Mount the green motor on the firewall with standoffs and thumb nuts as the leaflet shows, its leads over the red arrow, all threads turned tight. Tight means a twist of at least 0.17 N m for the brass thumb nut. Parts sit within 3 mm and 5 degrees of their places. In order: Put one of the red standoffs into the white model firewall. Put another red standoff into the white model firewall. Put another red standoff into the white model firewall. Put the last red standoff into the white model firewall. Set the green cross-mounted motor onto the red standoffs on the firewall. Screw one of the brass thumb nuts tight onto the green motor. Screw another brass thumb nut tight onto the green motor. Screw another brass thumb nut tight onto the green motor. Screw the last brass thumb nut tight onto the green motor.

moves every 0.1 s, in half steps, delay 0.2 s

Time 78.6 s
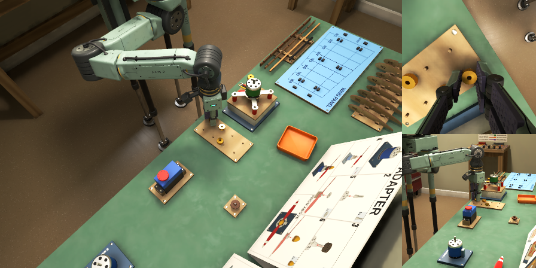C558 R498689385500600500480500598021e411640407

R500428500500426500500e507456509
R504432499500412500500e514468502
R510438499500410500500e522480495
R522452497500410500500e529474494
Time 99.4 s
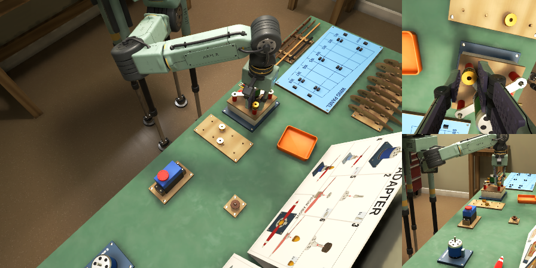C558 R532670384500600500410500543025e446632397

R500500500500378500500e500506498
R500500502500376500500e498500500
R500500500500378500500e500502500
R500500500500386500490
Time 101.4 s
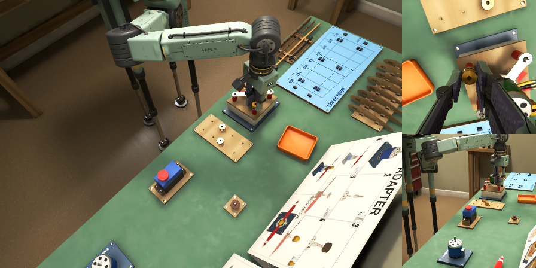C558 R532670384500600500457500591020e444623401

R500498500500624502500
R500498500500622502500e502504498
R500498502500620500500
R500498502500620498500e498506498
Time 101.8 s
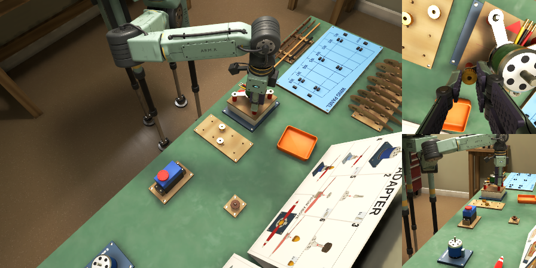C558 R532670384500600500544500590020e444623400

R500498502500622498500
R500498502500622500500e500506498
R500498502502622500500
R500498502502620500500e500502498
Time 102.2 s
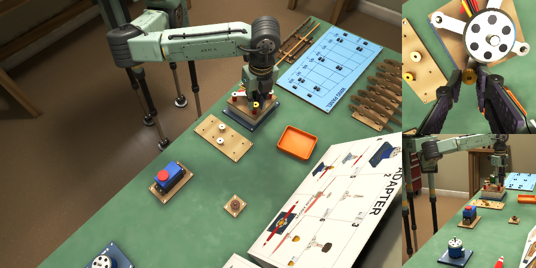C558 R532670384500600500597500524020e444623400

R500498502500622500500e498498500
R500498502500622500500
R500498500500624500500e498496502
R500498500500614500500
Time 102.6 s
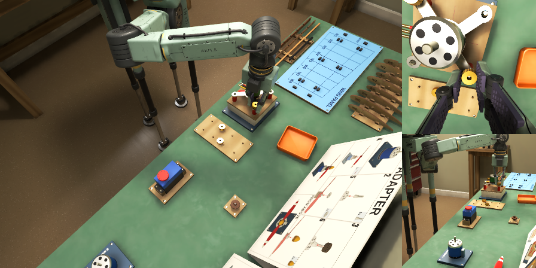C558 R532670384500600500581500441020e444623400

R500498500500574500500
hold
hold
hold
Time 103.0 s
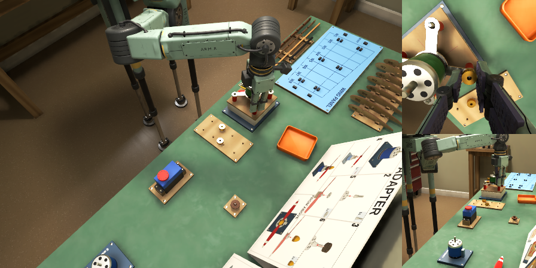C558 R532670384500600500518500402020e444622401

hold
hold
R500496500
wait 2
R500496500500498500510
R500496500500490500504
R500496500500452500500
R500500500500410500500
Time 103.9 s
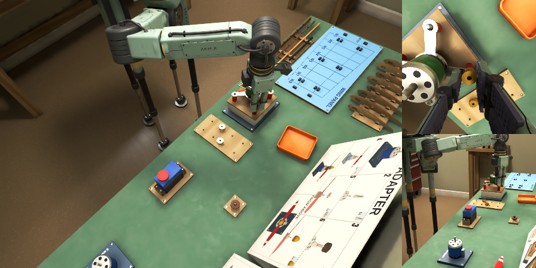C558 R532670384500600500517500402022e444621401

R500502500500388500500e502532488
R500500500500384500500
R500500502500384500500
R500500500500384500500e505530489
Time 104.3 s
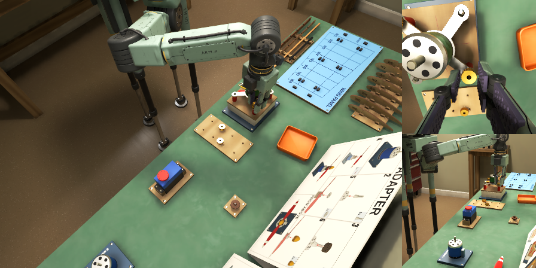C558 R532670384500600500573500431025e445626399

R500502500500382500500e503518494
R500500498498386500500e500498500
R500500498500386500500e502500500
R500500498500384500500e500496502
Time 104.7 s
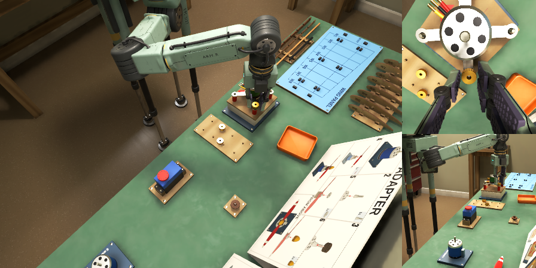C558 R532670384500600500600500508025e446632397

R500502500500384500500e500500500
R500500500500386500500e502506498
R500500500500384500500e500494502
R500500500500384500500e500496502
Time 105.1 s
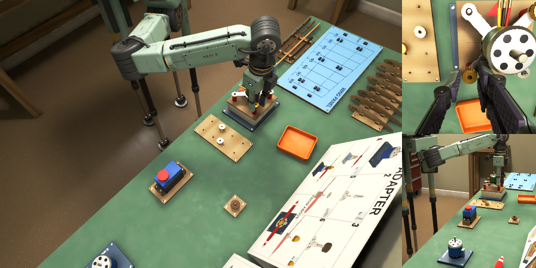C558 R532670384500600500569500573025e446632397

R500498500498384500500
R500500500500384500500e500500500
R500502500500386500500e498492502
R500498500500384500500e498498500
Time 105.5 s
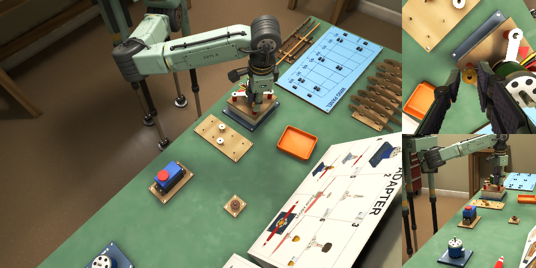C558 R532670384500600500481500598025e446633397

R500500502500384500500e498498500
R500502500500392500475e500500500
R500500500500432500500
R500500500500482500500
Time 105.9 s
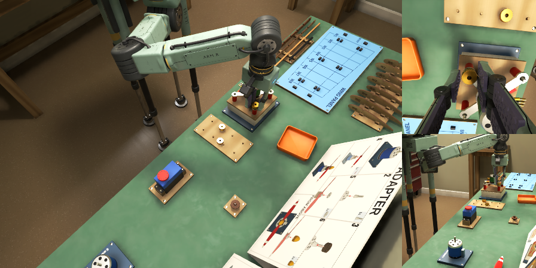C558 R532670384500600500415500553025e446632397

R500500502500540500500
R500500502500584500500e493476509
R500500500500606500500
R500500500500608500500e494468513
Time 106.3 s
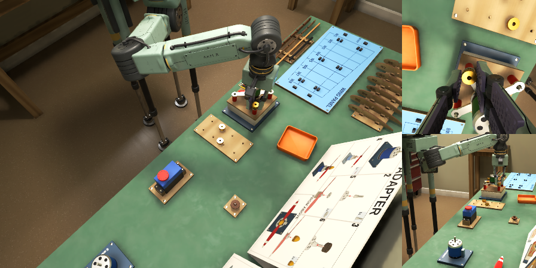C558 R532670384500600500415500552021e446632397

R500500500500606500500
R500500500500606500500e496468513
R500498500500606500500
R500498500500606500500e498494502
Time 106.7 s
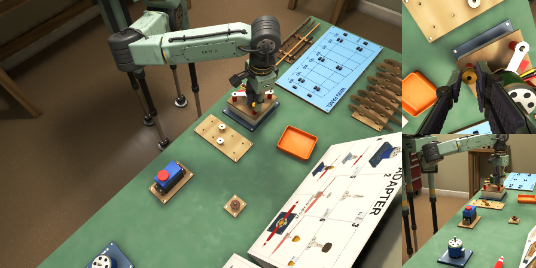C558 R532670384500600500477500597020e445626399

R500498500500608500500
R500498500500606500500e502506498
R500498500500608500500
R500498500500608500500e500502500
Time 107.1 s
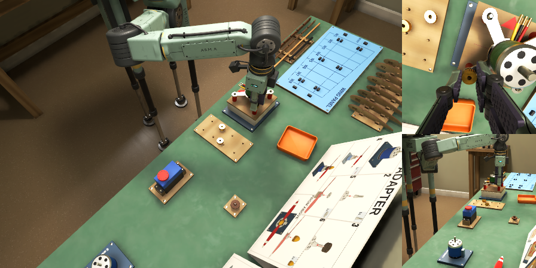C558 R532670384500600500550500586020e444623400

R500498500500608500500e500500500
R500498500500600500500
R500498500500562500500
R500498500500526500500
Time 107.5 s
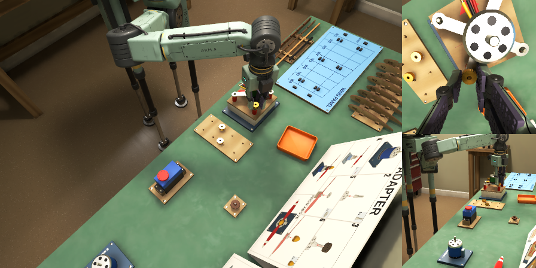C558 R532670384500600500596500526020e444624400

hold
hold
R500498500500512500500e501508496
R500498500500522500500e501518492
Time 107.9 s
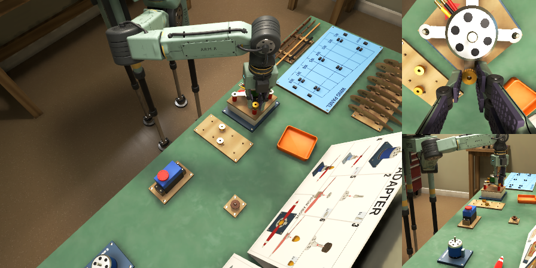C558 R532670384500600501600500507020e444622401

R500498500500518500500
hold
hold
R500498500500512500500
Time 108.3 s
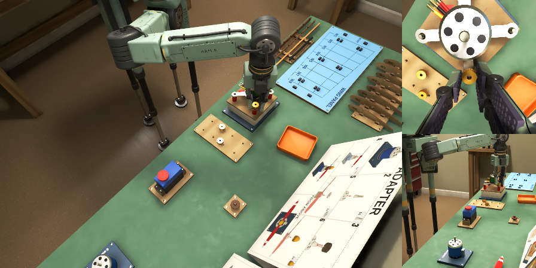C558 R532670384500600500600500497020e444625400

R500498500500522500500
R500498500500518500500
hold
hold
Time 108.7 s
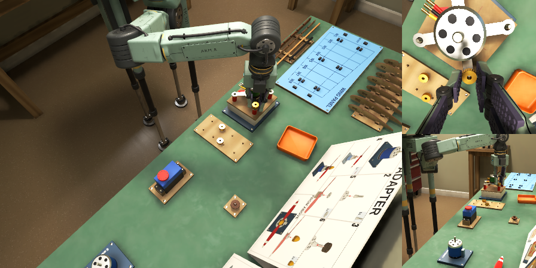C558 R532670384500600500599500488020e444624400

R500500500500512500500
R500500500500522500500
R500500500500518500500
hold
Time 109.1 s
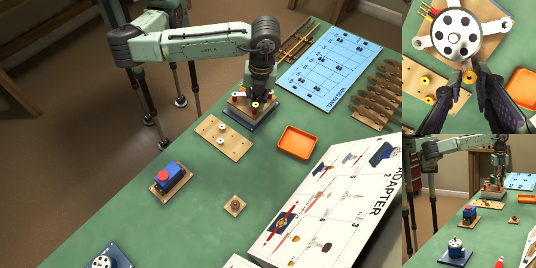C558 R532670384500600501598500481020e444624400

hold
hold
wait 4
R500502502500512500500
R500502502500522500500
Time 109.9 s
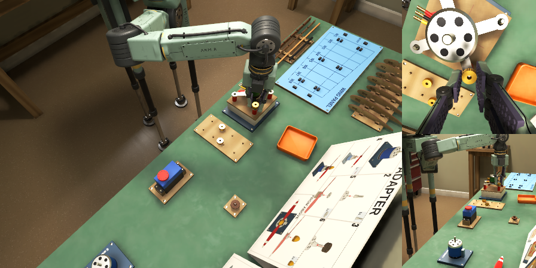C558 R532670384500600501597500476020e444623400

R500502502500516500500
R500500500500506500500
hold
hold
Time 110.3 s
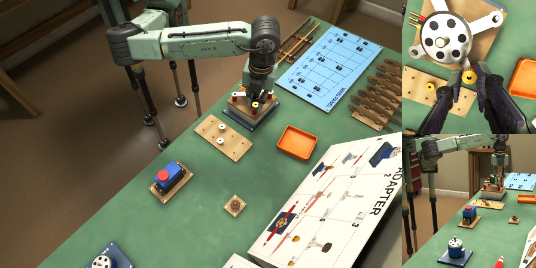C558 R532670384500600500594500467020e444623401

R500500500500512500500
R500500500500522500500e500504498
R500500500500518500500
R500500500500508500500
hold
